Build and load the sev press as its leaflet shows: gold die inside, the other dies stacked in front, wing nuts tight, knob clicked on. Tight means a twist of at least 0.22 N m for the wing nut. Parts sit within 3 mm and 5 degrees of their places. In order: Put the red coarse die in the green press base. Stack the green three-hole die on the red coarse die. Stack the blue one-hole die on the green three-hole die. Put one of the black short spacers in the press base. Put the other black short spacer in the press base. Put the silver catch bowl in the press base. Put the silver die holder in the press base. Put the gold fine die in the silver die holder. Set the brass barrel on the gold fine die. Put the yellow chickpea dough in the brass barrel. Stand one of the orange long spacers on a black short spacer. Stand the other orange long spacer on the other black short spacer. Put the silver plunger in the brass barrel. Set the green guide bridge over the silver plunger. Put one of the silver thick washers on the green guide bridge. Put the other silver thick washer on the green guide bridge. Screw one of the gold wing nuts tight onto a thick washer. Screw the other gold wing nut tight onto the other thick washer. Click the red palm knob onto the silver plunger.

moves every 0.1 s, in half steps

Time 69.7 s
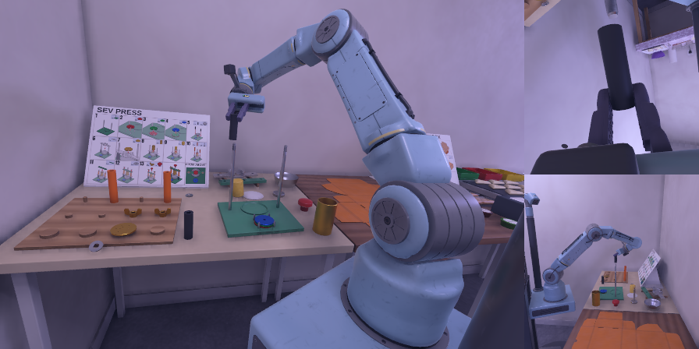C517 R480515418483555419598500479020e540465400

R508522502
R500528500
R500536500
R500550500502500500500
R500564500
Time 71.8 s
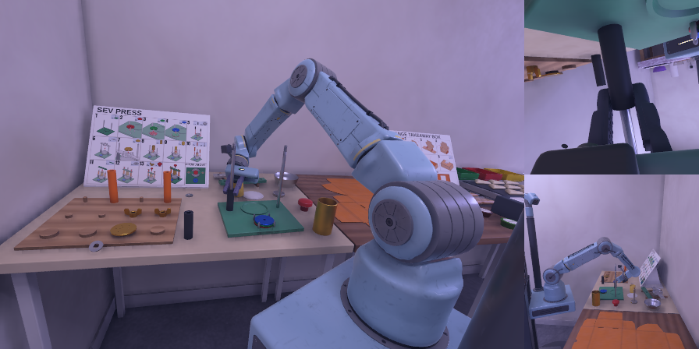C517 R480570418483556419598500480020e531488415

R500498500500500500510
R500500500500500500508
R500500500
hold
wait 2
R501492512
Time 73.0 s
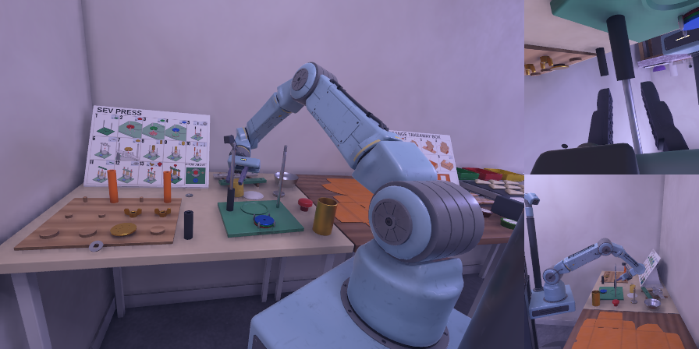C517 R480563428484557420598500480028e532490416

R436490504516492499500
R419498483520490499500
R413500451522488499500
R418498427522490497500e447468451
R436498403520492497500
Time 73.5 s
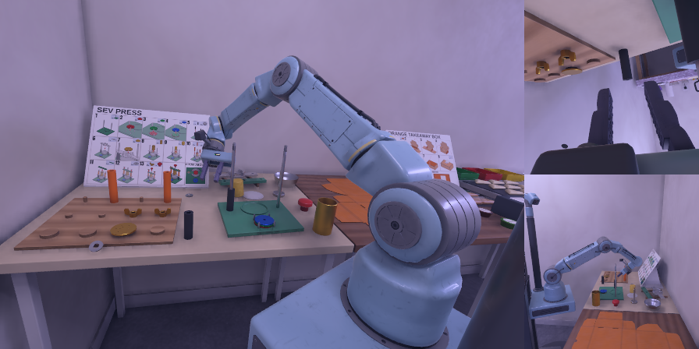C517 R460562420492571430599501489031e518487408

R460500392518492499500
R488502389516492497500
R510500397514494497500
R522498421510494497500
R523498445508494500500
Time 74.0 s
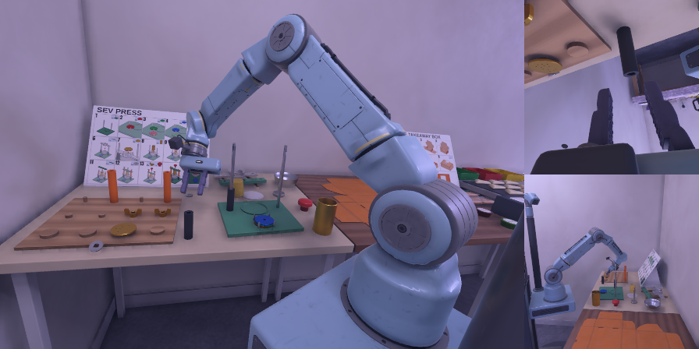C517 R457562393497580440600500496031e514471392

R515500473
R506498492
hold
hold
R499512484500500498497
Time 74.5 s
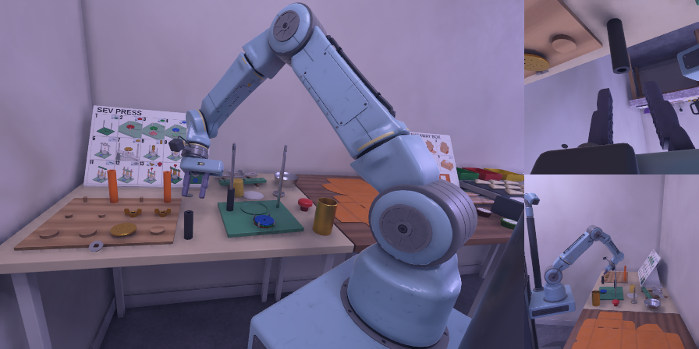C517 R459562389498581441600501497031e515469389

R498524470
R498528466
R501526474
R501526484502500500500
R500528494
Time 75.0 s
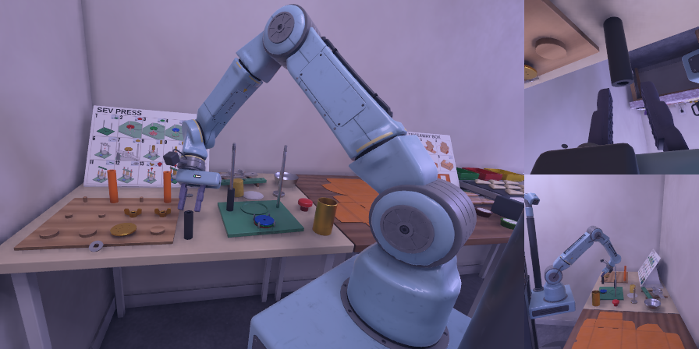C517 R458569382499581442600500498028e512470388

R500528500
R502526502
R502514500
R502504500
hold
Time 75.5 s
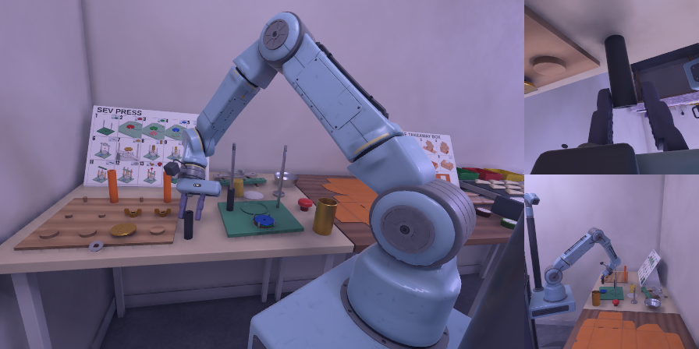C517 R459574382499581442600500498028e511473390

R502500500500500500486
R500500500
hold
hold
hold
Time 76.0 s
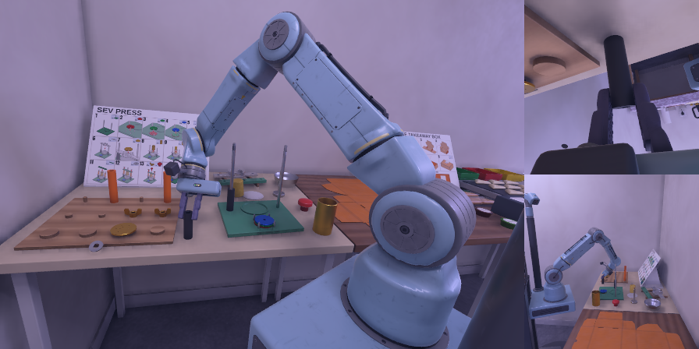C517 R459574382499581442600500498021e511473390

hold
R500500500500500500490
hold
hold
hold
hold
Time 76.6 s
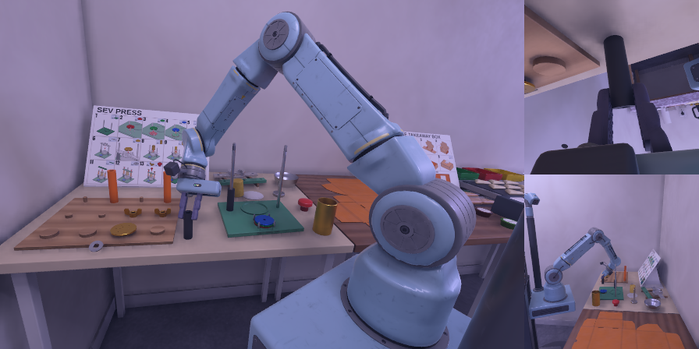C517 R459574382499581442600500498020e511473390

R500476500
R502450502
R511428509500502500500
R521418519500506500500
R536410532500508500500
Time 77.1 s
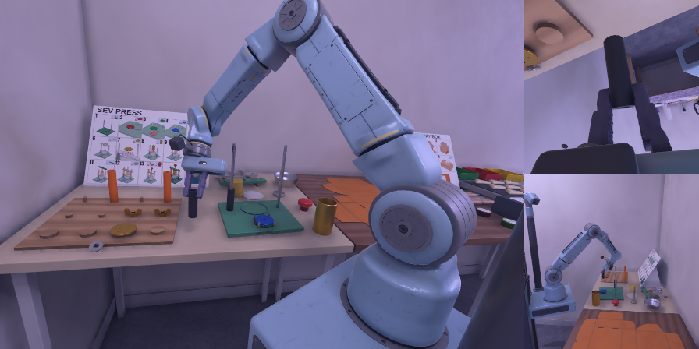C517 R462557385497582442600500494020e517464386

R546406541500510500500
R551408551500514500500
R555412553500514500500
R557418559500514500500
R562422565500516500500
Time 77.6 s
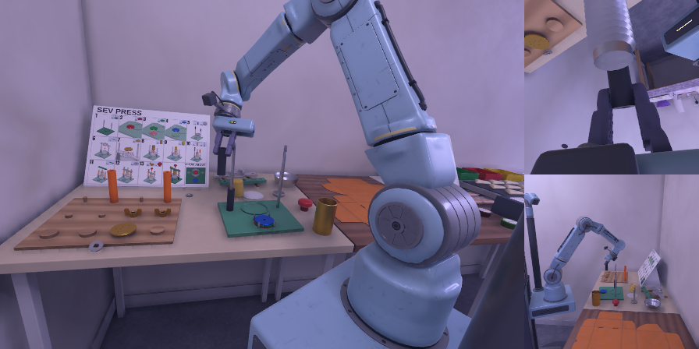C517 R477533399489582444598500481020e533452380

R564432569500518500500
R566438572500520500500
R568446576500520500500
R571456580500520500500
R573462584498520500500
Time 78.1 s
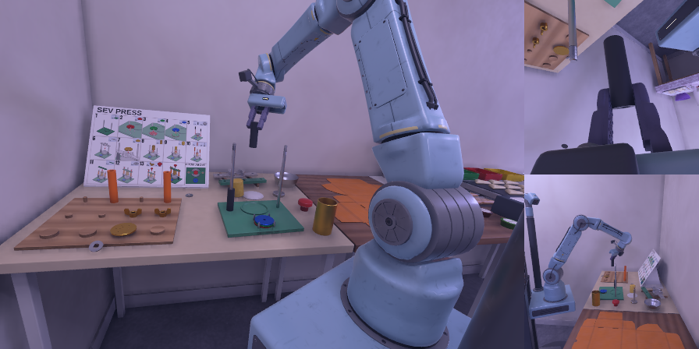C517 R496518420479582447593500463020e545449380

R575468582498520500500
R578478576498516500500
R578484566498510500500e538516534
R561496547
R544506528500500500500
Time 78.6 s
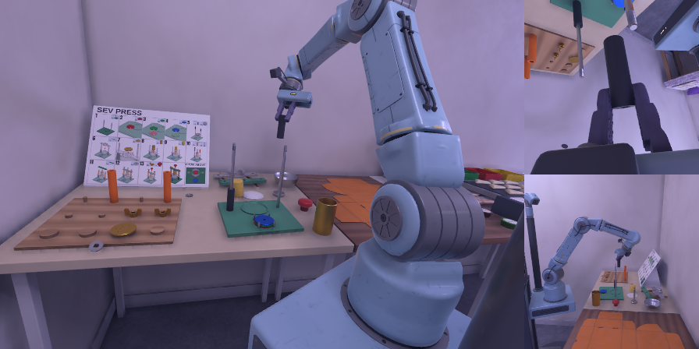C517 R515514437473581448589499454020e554453388

R523508511
R512504505502498500500
hold
hold
hold
R503506482
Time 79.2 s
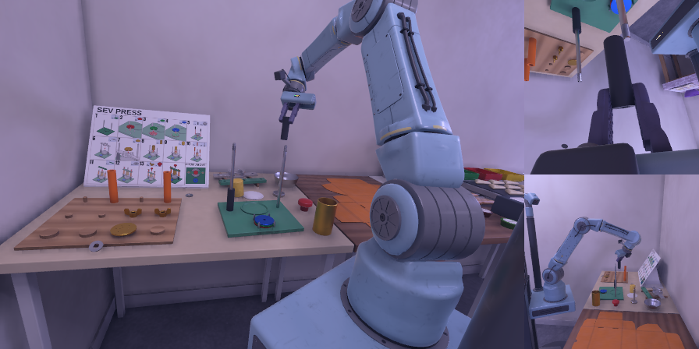C517 R517514438474582448589500455020e555453389

R508512467
R508514469
R505516484
R502522492
R500530498
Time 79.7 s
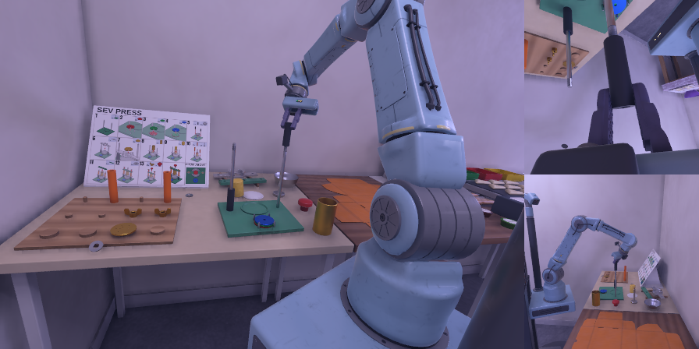C517 R518519432474582448589500455020e556451385

R500546500
R500562500
R500570500
R500574500
R502576500
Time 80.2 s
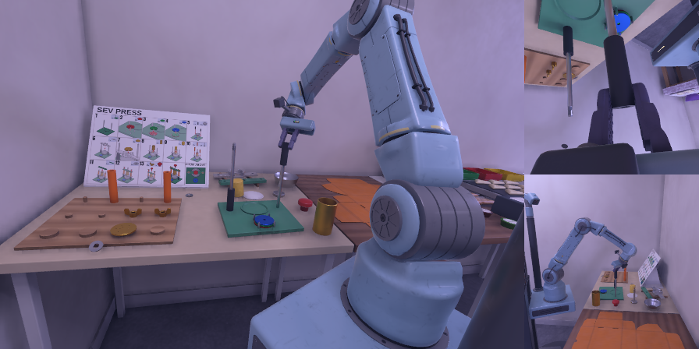C517 R518535432474582448589500455020e554454391

R500574500
R500574500
R500574498
R502574498
R500572500
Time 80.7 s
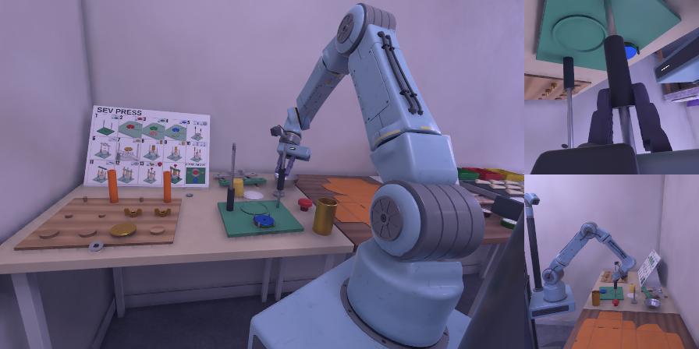C517 R519556432474582448589500455020e552462399

R500568500
R500562498500502498500
R502544498
R500528498
R500512498
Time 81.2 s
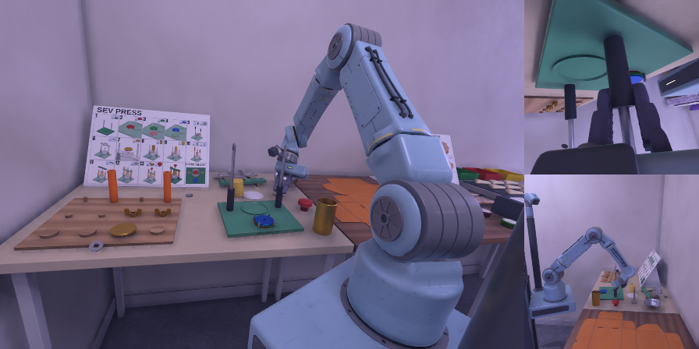C517 R519570432474582449589500455020e550468406

hold
hold
R500500498500500500510
R500500498500500500508
hold
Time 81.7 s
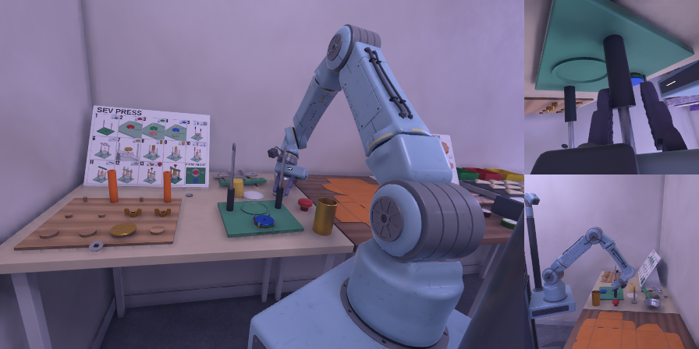C517 R518570432474582449589499455029e550469406

hold
hold
hold
hold
R505496514
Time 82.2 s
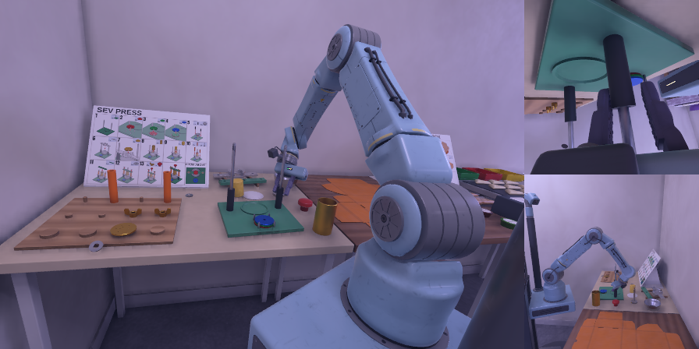C517 R518570432474582448589499455028e550469406

R510492528
R518488543
R527484555
R538484568508506496500e521514515
R542488578515514489493e517508509
